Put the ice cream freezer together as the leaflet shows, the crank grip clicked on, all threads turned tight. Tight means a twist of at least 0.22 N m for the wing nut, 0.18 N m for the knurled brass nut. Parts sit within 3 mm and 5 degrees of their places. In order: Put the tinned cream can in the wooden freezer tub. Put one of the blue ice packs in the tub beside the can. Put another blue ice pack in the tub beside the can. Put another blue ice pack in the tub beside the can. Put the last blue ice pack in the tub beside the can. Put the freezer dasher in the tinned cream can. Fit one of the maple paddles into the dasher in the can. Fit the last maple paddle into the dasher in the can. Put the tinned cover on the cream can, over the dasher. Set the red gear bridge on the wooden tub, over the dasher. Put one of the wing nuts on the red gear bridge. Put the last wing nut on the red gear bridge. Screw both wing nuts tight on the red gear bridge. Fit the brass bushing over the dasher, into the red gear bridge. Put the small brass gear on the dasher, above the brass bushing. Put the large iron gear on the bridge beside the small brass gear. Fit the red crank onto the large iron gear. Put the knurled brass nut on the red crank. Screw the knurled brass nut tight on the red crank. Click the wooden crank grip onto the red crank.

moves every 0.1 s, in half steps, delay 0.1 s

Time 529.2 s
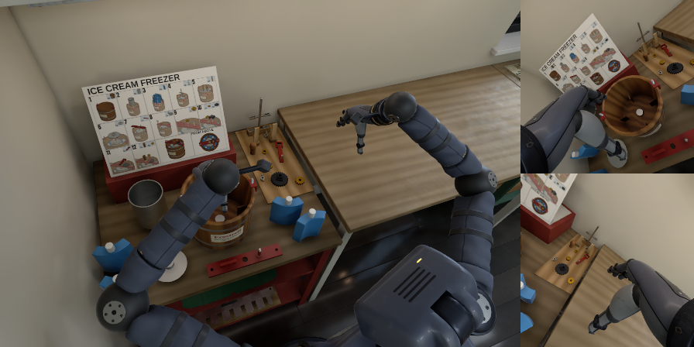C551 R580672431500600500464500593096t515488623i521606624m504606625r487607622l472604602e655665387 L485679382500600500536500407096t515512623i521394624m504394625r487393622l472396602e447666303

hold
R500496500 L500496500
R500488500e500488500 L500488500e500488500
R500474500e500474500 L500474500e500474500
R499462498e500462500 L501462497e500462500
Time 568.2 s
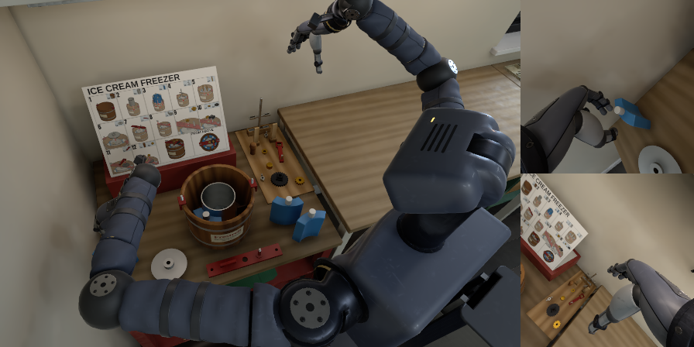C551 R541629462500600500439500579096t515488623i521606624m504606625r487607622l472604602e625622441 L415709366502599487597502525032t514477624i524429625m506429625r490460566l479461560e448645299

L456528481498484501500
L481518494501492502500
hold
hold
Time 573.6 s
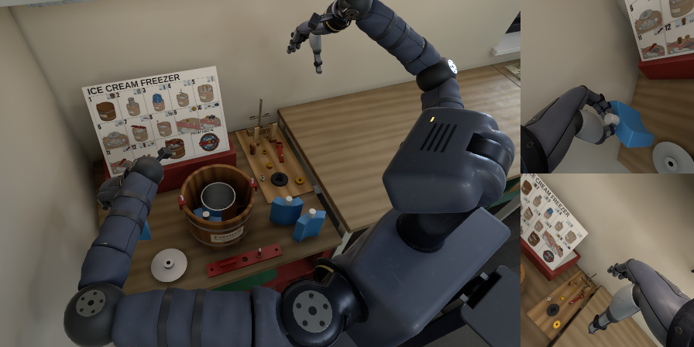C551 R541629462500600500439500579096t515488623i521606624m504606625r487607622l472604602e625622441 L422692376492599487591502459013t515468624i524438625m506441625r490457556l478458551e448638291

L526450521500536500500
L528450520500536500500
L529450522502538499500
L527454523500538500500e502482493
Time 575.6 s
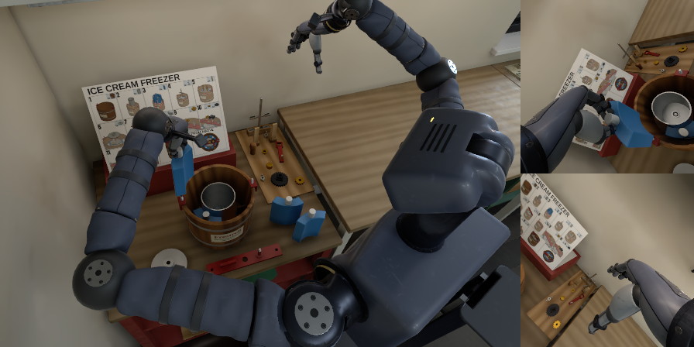C551 R541629463500600500439500579096t515488623i521606624m504606625r487607622l472604602e625622441 L457668407487599505476502403013t515468624i524438625m506441625r490457556l478458551e449632303

L539524533500532500500
L530534526500526500500
L518534515502518499500
L508520506
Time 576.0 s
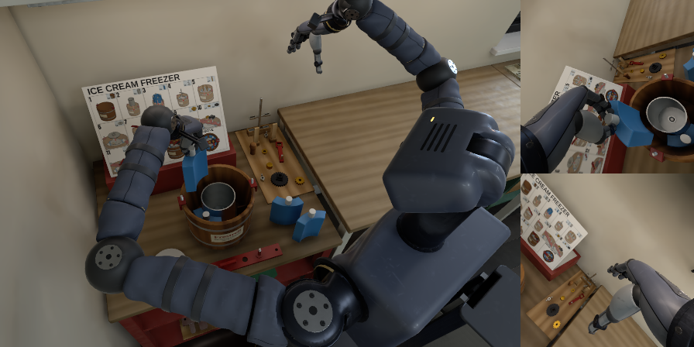C551 R541630463500600500439500579096t515488623i521606624m504606625r487607622l472604602e625622441 L464674414488599507456502410013t515468624i524438625m506441625r490457556l478458551e450636310

hold
L501496497500500500500
hold
L502498499
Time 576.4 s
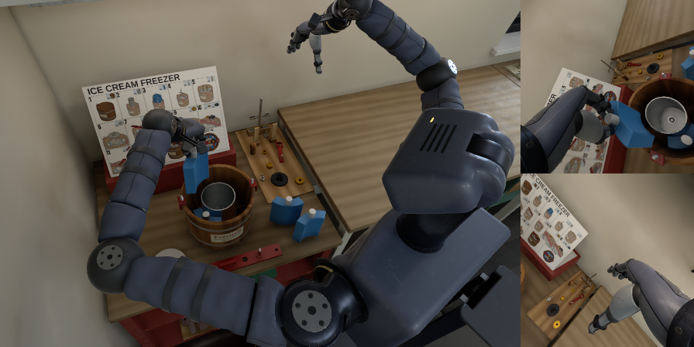C551 R541629462500600500439500579096t515488623i521606624m504606625r487607622l472604602e625622441 L465676414489599508454502411013t515468624i524438625m506441625r490457556l478458551e450638311

L502510499
L499526498500498500500
L499534498499496498500
L500536500
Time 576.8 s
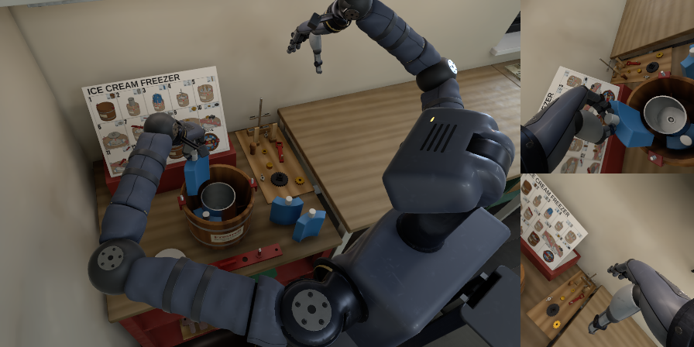C551 R541629463500600500439500579096t515488623i521606624m504606625r487607622l472604602e625622441 L465680414489599508455502411013t515468624i524438625m506441625r490457556l478458551e450639311

L502544499e498512501
L504556499
L503568497
L503576497
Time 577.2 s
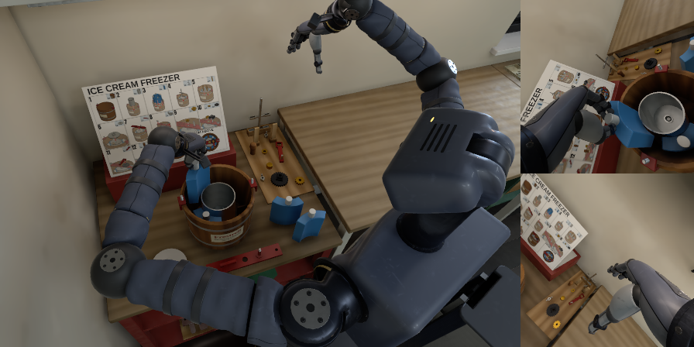C551 R541630463500600500439500579096t515488623i521606624m504606625r487607622l472604602e625622441 L465691414490599508456502410013t515468624i524438625m506441625r490457556l478458551e450643311

L503580497
L504580499e503530503
L504578499
L503572497
